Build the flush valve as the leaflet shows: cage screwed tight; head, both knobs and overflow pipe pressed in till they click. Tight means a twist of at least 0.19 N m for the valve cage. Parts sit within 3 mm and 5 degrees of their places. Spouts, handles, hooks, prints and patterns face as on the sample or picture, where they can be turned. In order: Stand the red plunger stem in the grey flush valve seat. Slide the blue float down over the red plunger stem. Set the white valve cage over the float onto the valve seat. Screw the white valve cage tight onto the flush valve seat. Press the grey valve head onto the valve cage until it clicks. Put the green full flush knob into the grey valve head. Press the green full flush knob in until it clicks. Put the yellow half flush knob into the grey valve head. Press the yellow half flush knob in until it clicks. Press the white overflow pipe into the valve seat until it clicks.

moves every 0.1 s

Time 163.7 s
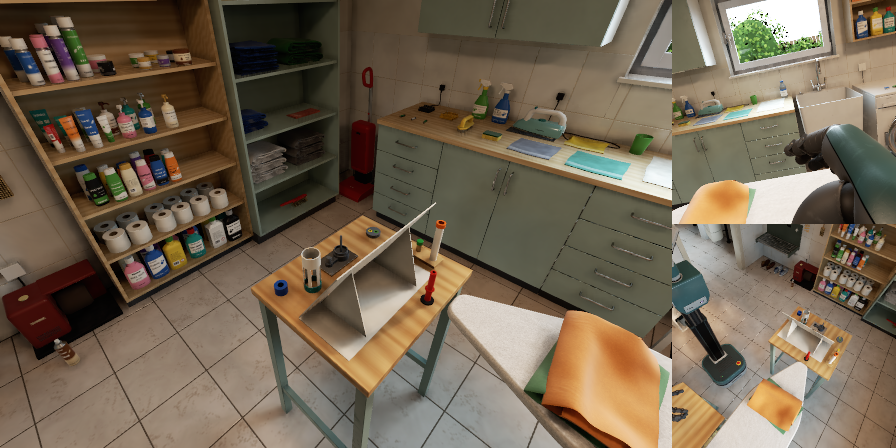C536 R640595238484555582586468539096t515488623i521606624m504606625r487607622l472604602e566623157 E554536

R498499500
E510506
E536522
E567542
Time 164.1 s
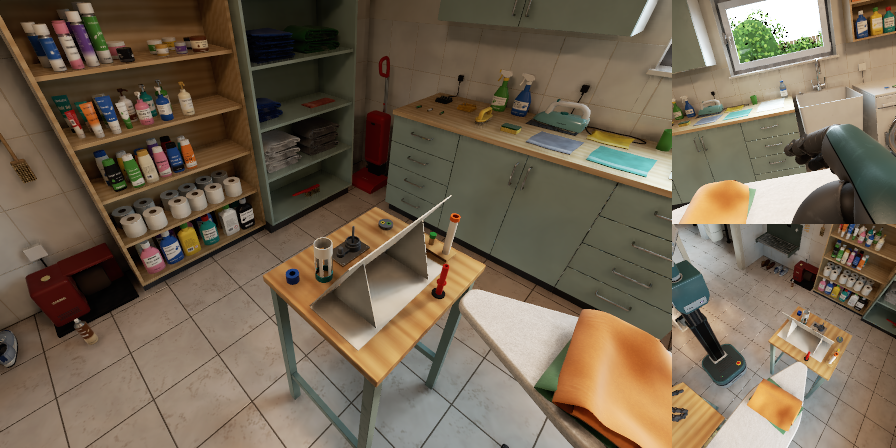C538 R640594232488555582588468535096t515488623i521606624m504606625r487607622l472604602e562622154 E556538

E592557
E597561
E581551
hold
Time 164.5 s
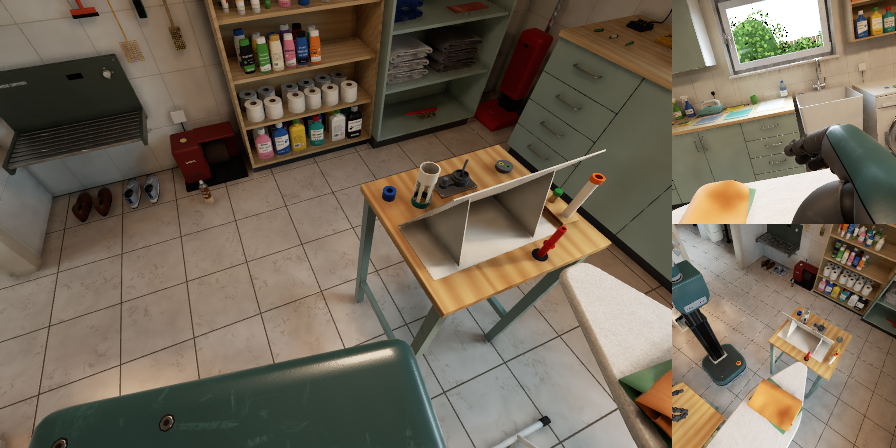C552 R630589178522555580595468496096t515488623i521606624m504606625r487607622l472604602e527617139 E580553

hold
hold
hold
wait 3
E497500
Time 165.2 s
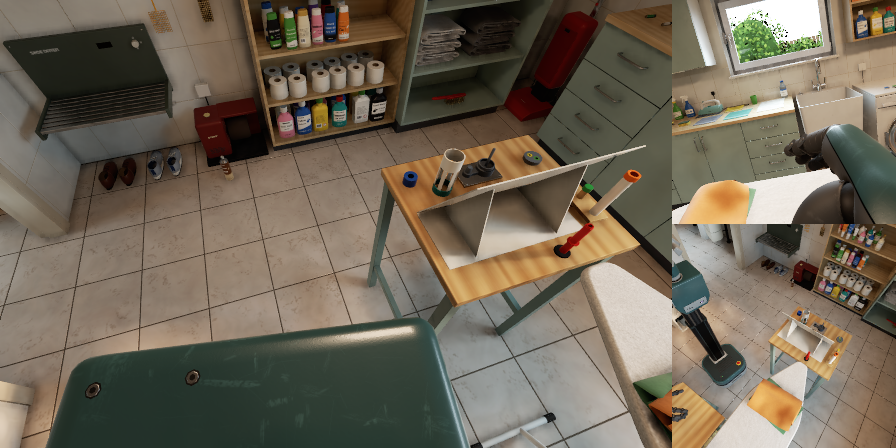C554 R627589173526555579594468492096t515488623i521606624m504606625r487607622l472604602e522616138 E583554

E483498
E457495
E425491
E395488
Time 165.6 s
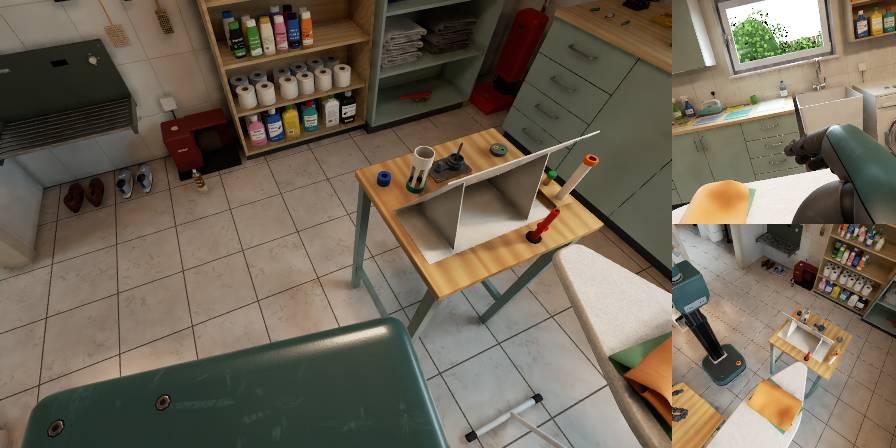C553 R634589192514555582595468506096t515488623i521606624m504606625r487607622l472604602e536617142 E574553

E369485
E351483
E342482
E342482
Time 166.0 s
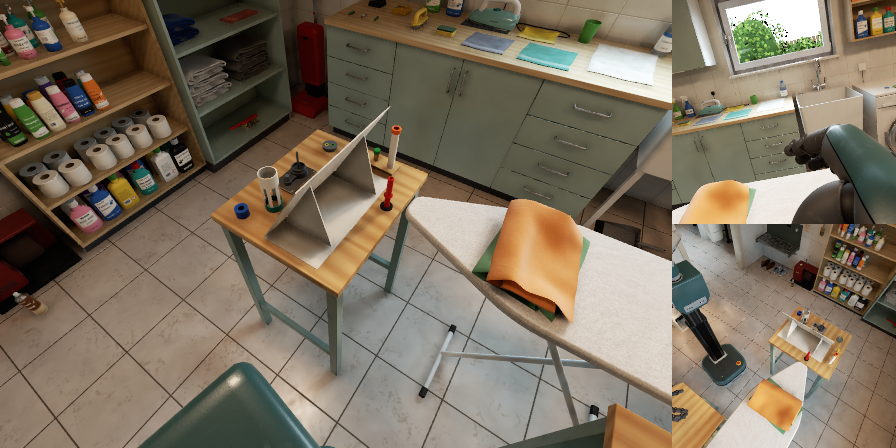C549 R634590274465555575575468558096t515488623i521606624m504606625r487607622l472604602e581618177 E540549

E351484
E368486
E393488
E424491
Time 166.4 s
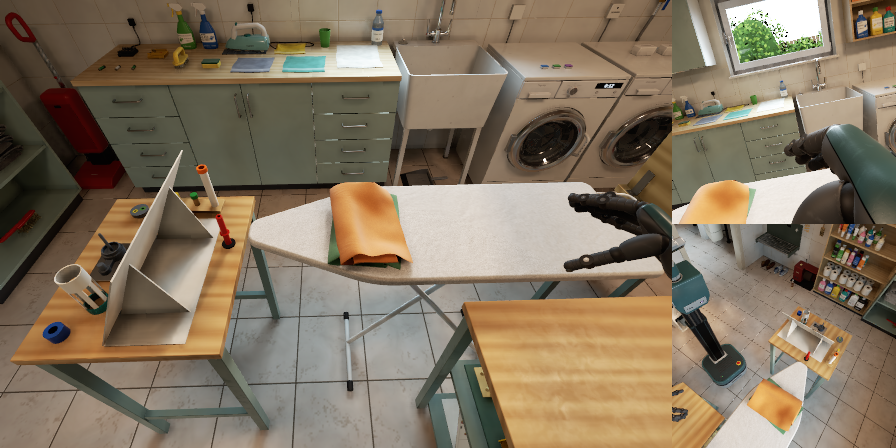C546 R587591341428555543529468590096t515488623i521606624m504606625r487607622l472604602e598619231 E506546

hold
hold
hold
hold
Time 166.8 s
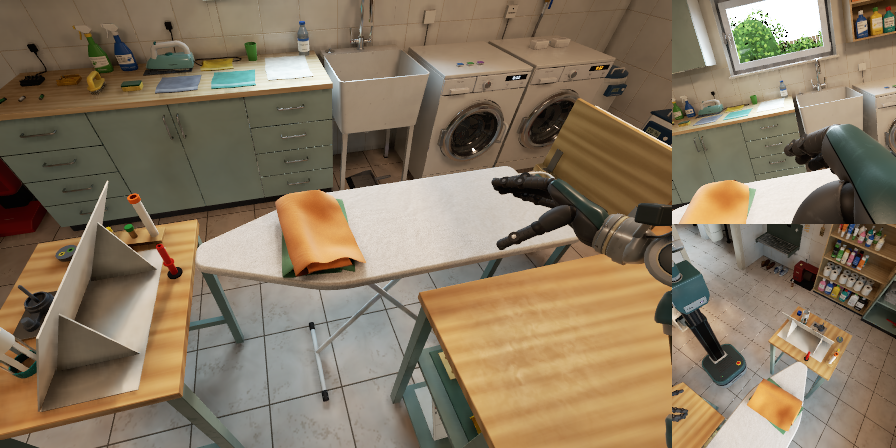C545 R570592352423555532516468593096t515488623i521606624m504606625r487607622l472604602e597619245 E497545

hold
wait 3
B499503498
B496507496
B494511493
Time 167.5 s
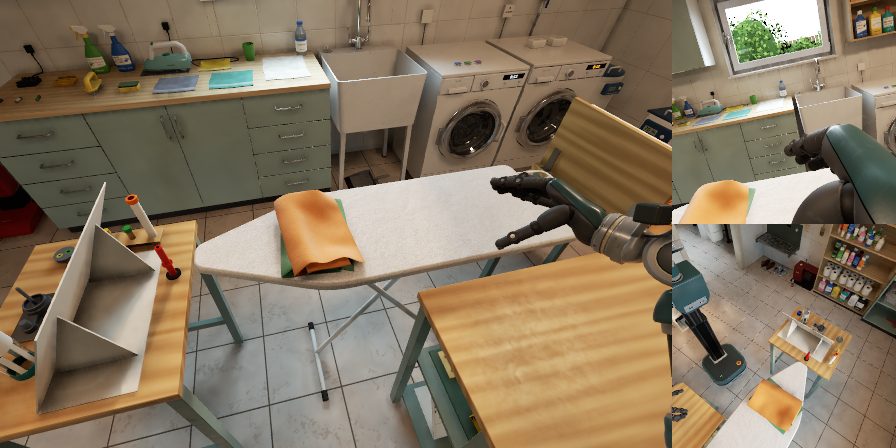C545 R569592352423555531515468594096t515488623i521606624m504606625r487607622l472604602e596619245 E497545

B492515491
R498499498 B490520489
B487524487
B485528484
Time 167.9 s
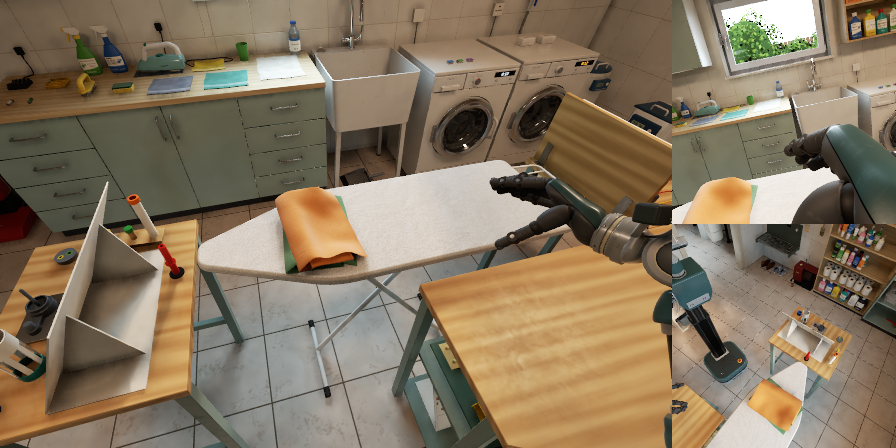C545 R569592352423555531515468594096t515488623i521606624m504606625r487607622l472604602e596619245 E497545

B483532481
B482535479
B480539478
B479542476
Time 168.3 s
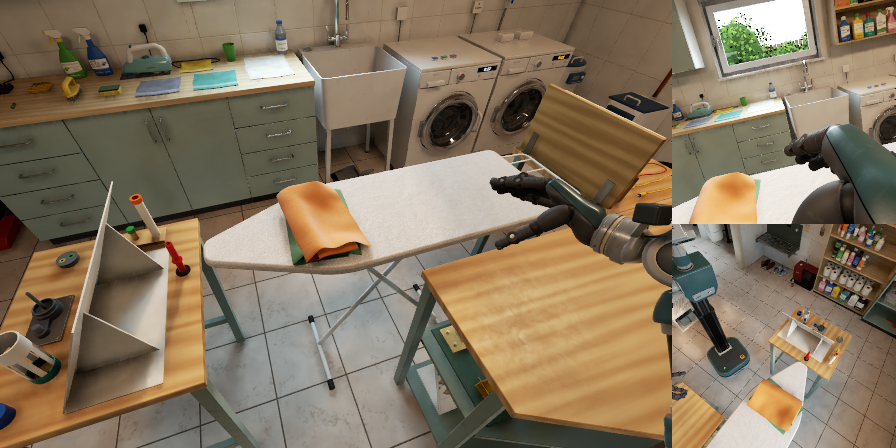C545 R569592352423555531515468594096t515488623i521606624m504606625r487607622l472604602e594620243 E497545

B477546474
B476549472
B474552470
B473554469
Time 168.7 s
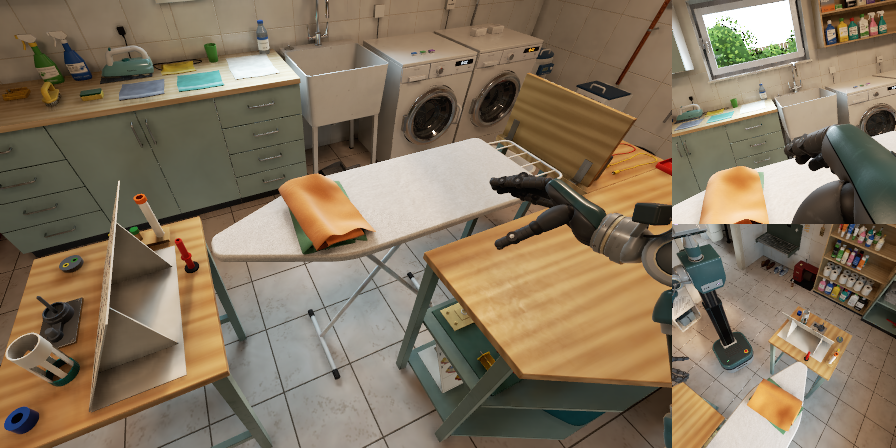C545 R569592352423555531515468594096t515488623i521606624m504606625r487607622l472604602e594620242 E497545

B471556468
B471559466
B470561465
B469563464
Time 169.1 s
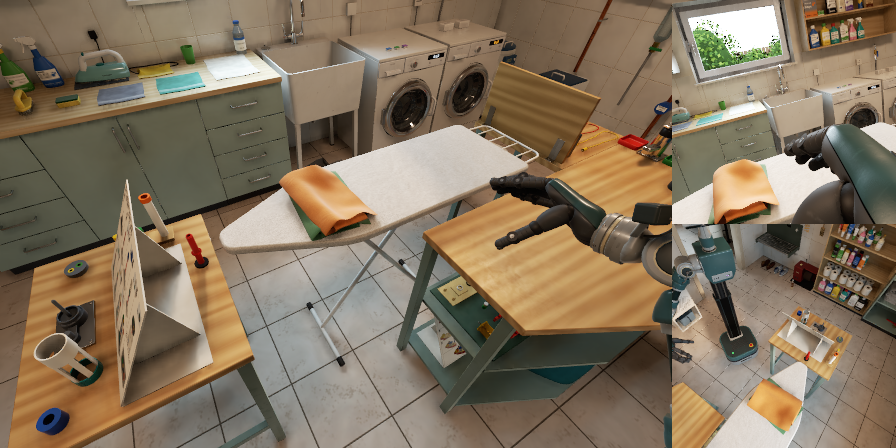C545 R569592352423555531515468594096t515488623i521606624m504606625r487607622l472604602e593620242 E497545

B468564463
B468565462
B467566462
B467567462
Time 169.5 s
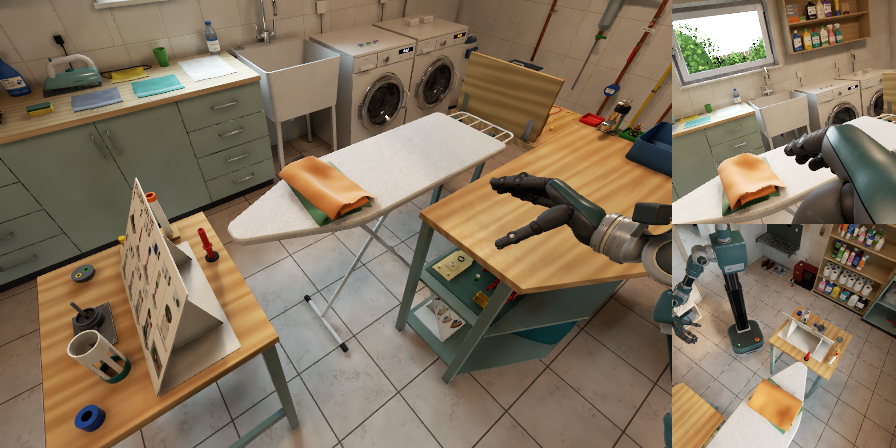C545 R569592352423555531515468594096t515488623i521606624m504606625r487607622l472604602e596620245 E497545

B467568461
B467568461
B467567461
B467566462
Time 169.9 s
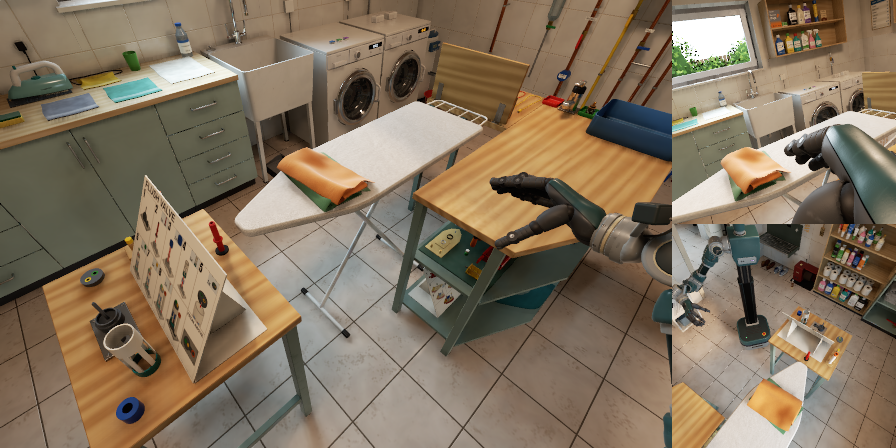C545 R570592352423555531515468594096t515488623i521606624m504606625r487607622l472604602e597620246 E497545

B467566462
B468565463
B469564464
B469562465
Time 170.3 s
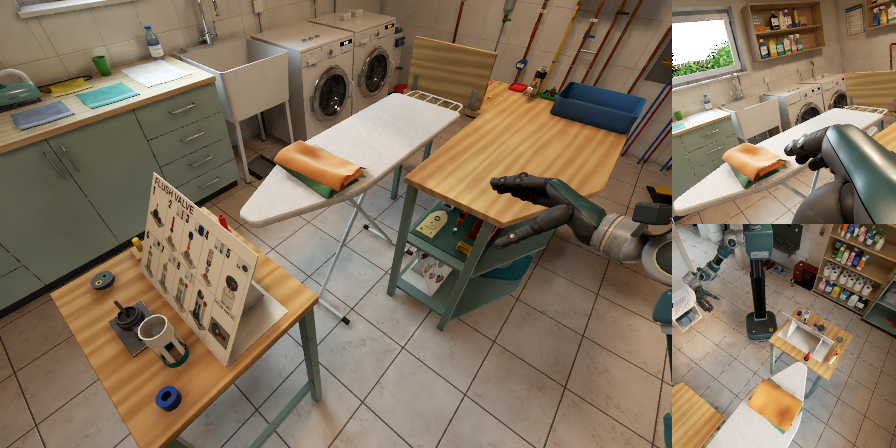C545 R570592352423555532515468593096t515488623i521606624m504606625r487607622l472604602e597620246 E497545

B470560465
B471558466
B472556467
B473554469
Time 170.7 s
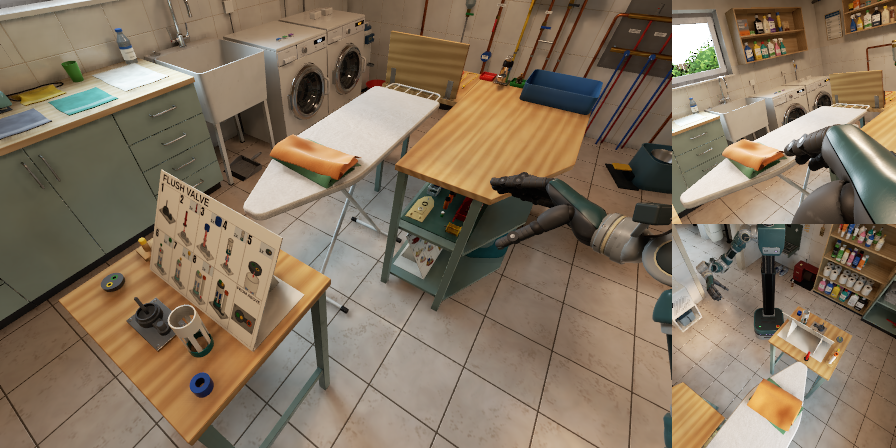C545 R570592352423555532515468593096t515488623i521606624m504606625r487607622l472604602e597620246 E497545

B474551471
B476548473
B478544475
B479541476
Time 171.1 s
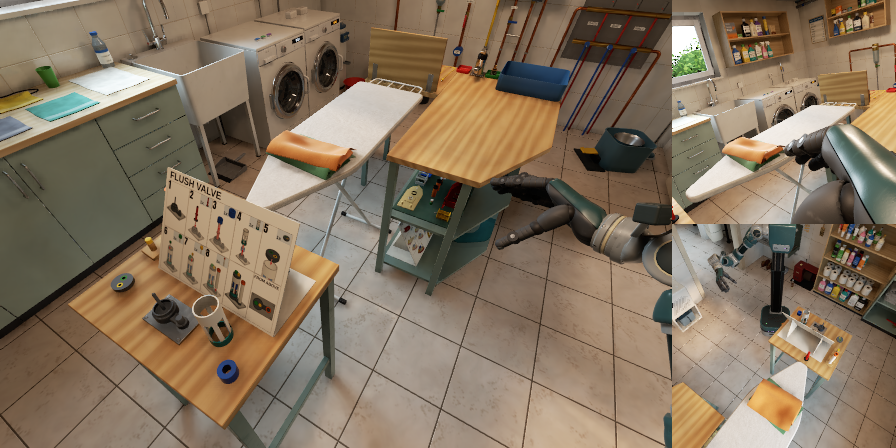C545 R570592352423555532515468593096t515488623i521606624m504606625r487607622l472604602e595620244 E497545

B480537478
B482534480
B485530483
B487526485
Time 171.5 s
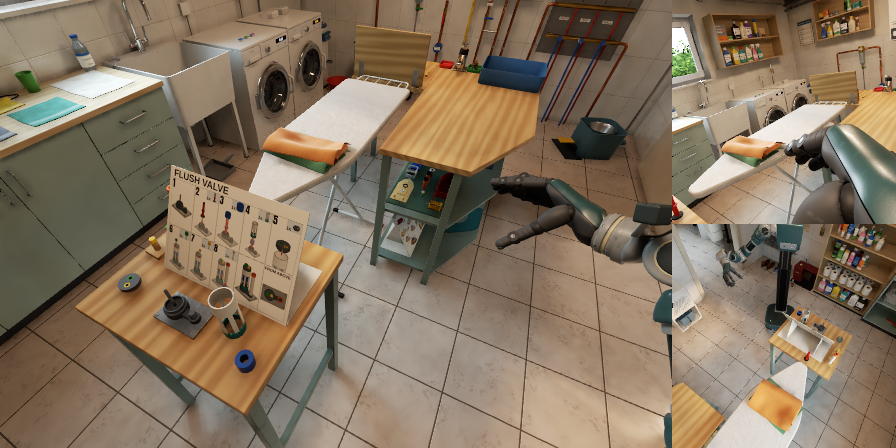C545 R570592352423555532515468593096t515488623i521606624m504606625r487607622l472604602e597620246 E497545

B488522487
B490518489
B493514492
B495510495
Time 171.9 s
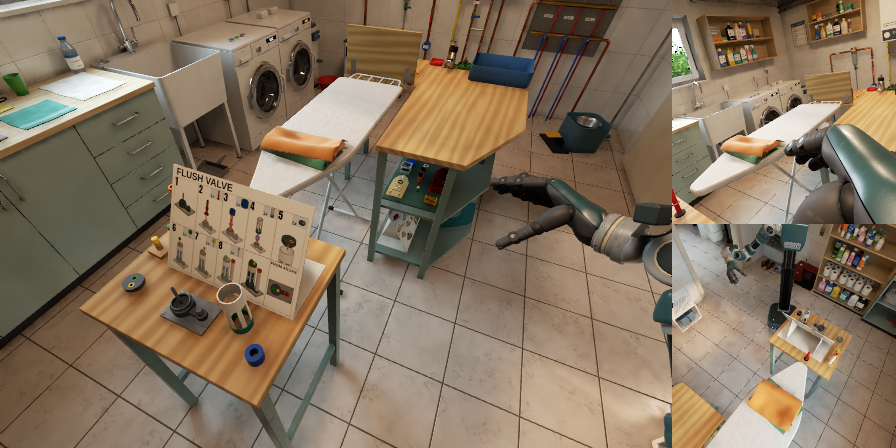C545 R570592352423555532515468593096t515488623i521606624m504606625r487607622l472604602e597620246 E497545

B497506497
hold
B500505498
B500511495
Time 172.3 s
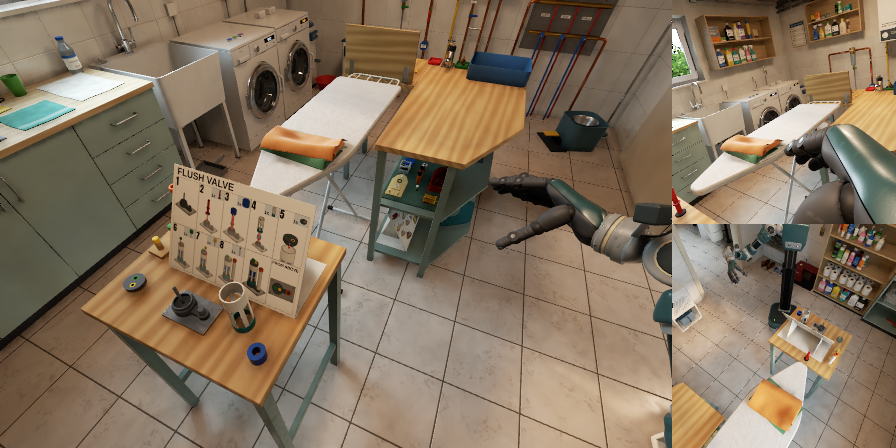C545 R570592352423555531515468594096t515488623i521606624m504606625r487607622l472604602e596620245 E497545

B501520491
B501527489
B501534486
B501539484
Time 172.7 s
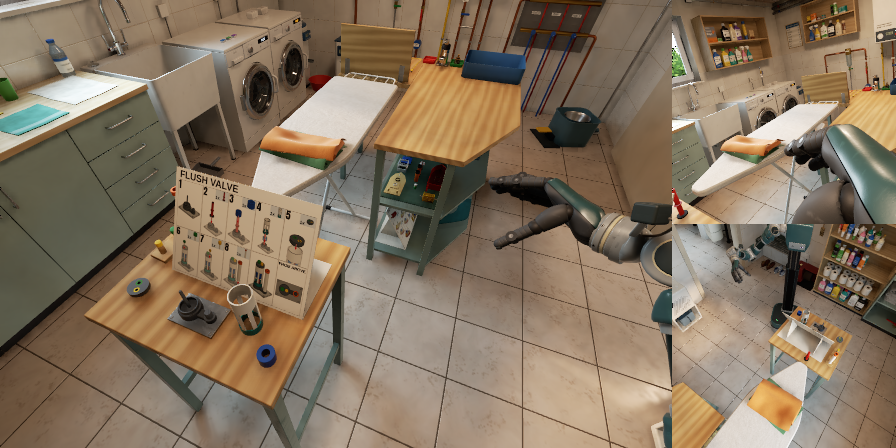C545 R569592352423555531515468594096t515488623i521606624m504606625r487607622l472604602e596619245 E497545

B502545481
B502550479
B502555477
B503559475
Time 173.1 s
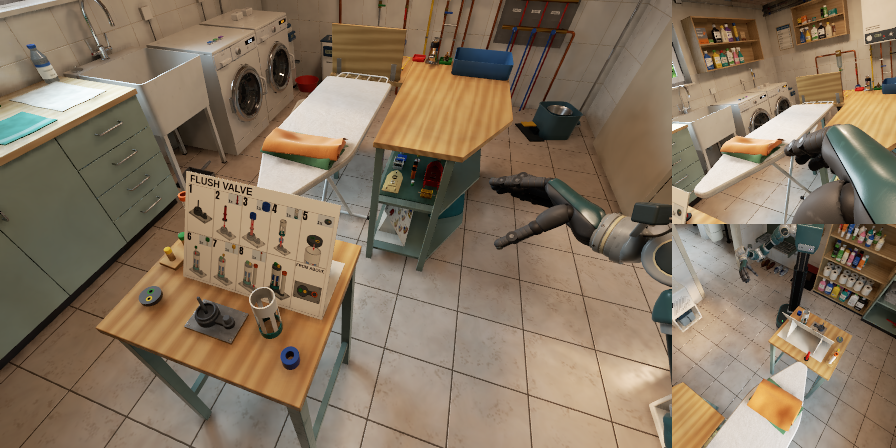C545 R569592352423555531515468594096t515488623i521606624m504606625r487607622l472604602e596619245 E497545

B503563473
B504566472
B504569471
B504570470
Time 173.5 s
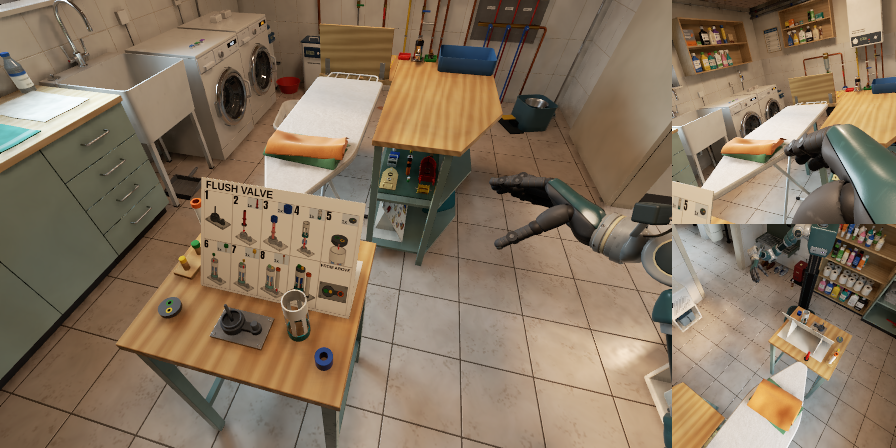C545 R569592352423555531515468594096t515488623i521606624m504606625r487607622l472604602e596620246 E497545

B503572469
B504572469
B504572469
B504571470
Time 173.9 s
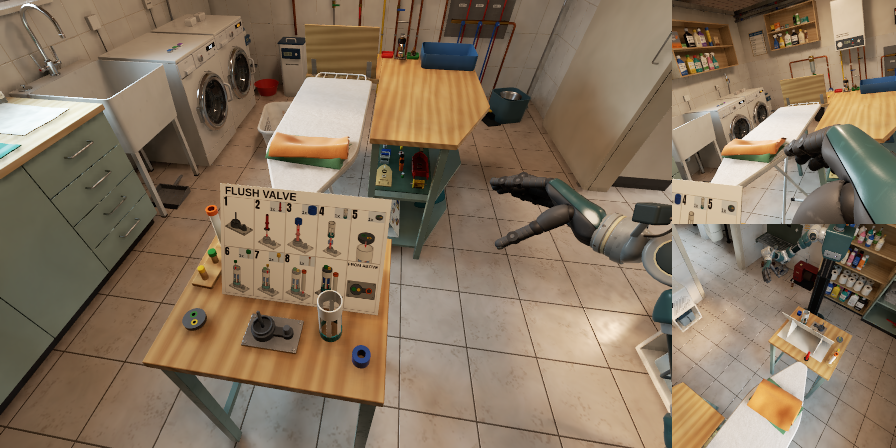C545 R570592352423555532515468593096t515488623i521606624m504606625r487607622l472604602e593620244 E497545

B503570471
B503568471
B503565472
B503561474
